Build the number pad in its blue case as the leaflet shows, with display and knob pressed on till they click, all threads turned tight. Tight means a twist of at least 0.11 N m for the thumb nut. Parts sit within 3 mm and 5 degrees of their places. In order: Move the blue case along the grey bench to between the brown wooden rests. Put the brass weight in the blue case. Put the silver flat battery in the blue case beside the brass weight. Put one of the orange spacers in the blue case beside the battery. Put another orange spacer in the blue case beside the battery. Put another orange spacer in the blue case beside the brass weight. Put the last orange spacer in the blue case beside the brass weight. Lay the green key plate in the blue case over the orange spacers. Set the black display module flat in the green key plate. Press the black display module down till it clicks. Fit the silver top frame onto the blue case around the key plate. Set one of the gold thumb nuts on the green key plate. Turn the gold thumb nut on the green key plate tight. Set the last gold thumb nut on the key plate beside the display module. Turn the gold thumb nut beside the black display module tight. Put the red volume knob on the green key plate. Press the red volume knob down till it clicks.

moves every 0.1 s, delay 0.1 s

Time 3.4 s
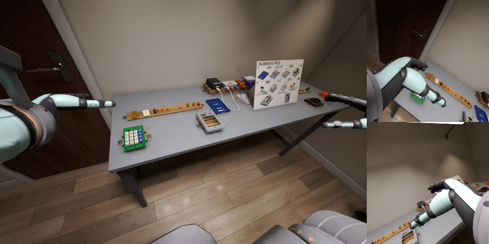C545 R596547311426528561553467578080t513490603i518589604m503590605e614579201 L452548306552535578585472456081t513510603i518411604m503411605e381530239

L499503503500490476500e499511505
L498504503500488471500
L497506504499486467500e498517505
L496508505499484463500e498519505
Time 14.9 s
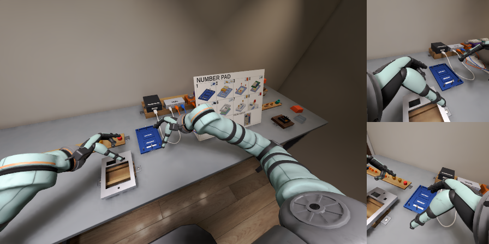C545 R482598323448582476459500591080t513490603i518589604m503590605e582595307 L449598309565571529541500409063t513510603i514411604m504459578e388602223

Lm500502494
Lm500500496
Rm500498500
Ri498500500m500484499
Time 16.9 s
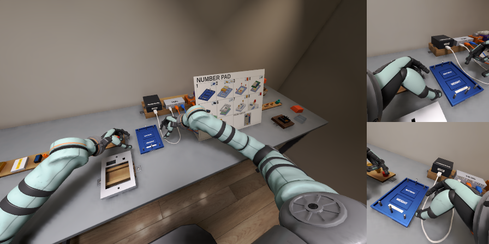C545 R483616343453586479460501591029t513510605i513568606m505537562e580599304 L448614328562573527540499408034t513494605i513430605m505463563e396606232

R501505507501500499500 L499508505t500502500i500495500
R500501503 L500504501t500507500m500500501
R500500501 L500502499
R500500500 L500501499
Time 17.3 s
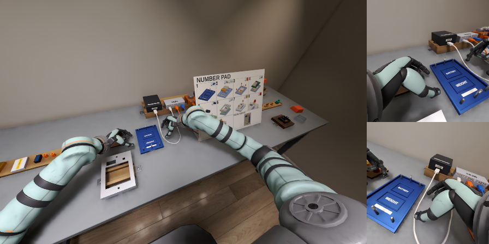C545 R484620347454586479460500591037t512506604i513573605m505537562e579600304 L448620332562574527540500408031t513491604i513430605m506463562e398607233

hold
hold
R499499499 L501499499
R495504497500500499500 L505504501
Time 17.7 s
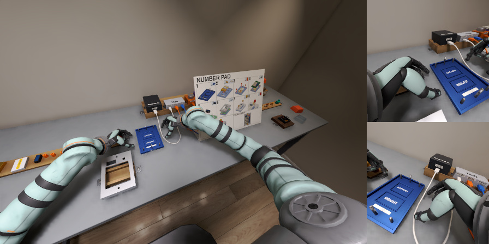C545 R483620348454586480460500592037t512505604i513574605m505537562e579600304 L448620332561574527540500409033t513492604i513430605m505463562e398607233

R491508495 L508509503500500501500
R490506495 L509507503
R491502495 L509502502
R494499496 L506499501
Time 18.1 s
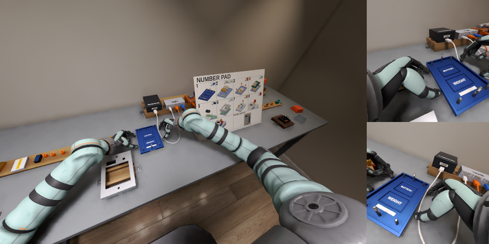C545 R480623346455587480460501592037t512505604i512574605m505537562e575602304 L451624333561575527540500409033t513492604i513430605m505463562e402609235

R496499496 L504498500
hold
Ri503499501 L504499501
Rt502499500i503498501
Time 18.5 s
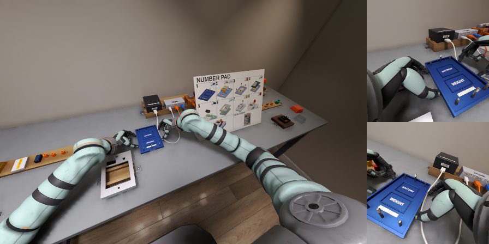C545 R479623346455587480460500592037t511506604i511575605m505537562e575603304 L451624334560575527541500409033t512492604i512430605m505463562e402609235

L503499500
R497500497t503499501i504497501 Lt502500501
R497500497500499500500 Lt503500501i502499501
Rt504499501i505497501
R497499497t504499500 L504498500i503499501
R497495497 L504495500
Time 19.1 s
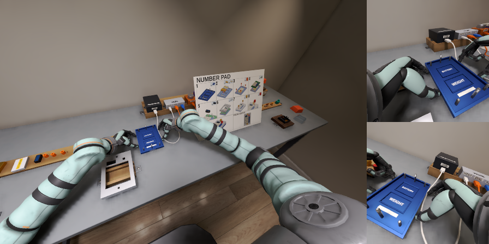C545 R479623346455587481461500592038t511505605i512574605m505537562e575603304 L451623334560575527541500409033t511492605i511430605m505463562e402609236

R497490496 L504490500t504500500
R497484496t504500500 L504483500t503501500i502500500
R497479496i505497501 L504479499t503501500i502501500
R497477495i505497500 L504478499t502500500i501501500m500500499
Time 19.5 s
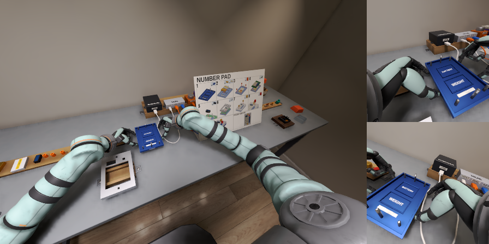C545 R479618346455587481461500592038t512504605i512574606m505537562e575600306 L451618334560575527541500409033t510492605i511430605m505463562e401607237

R497479494 L504478497
R495481487 L502481489t503499500
R494485477t503501499 L500485480
R493490469 L499490473
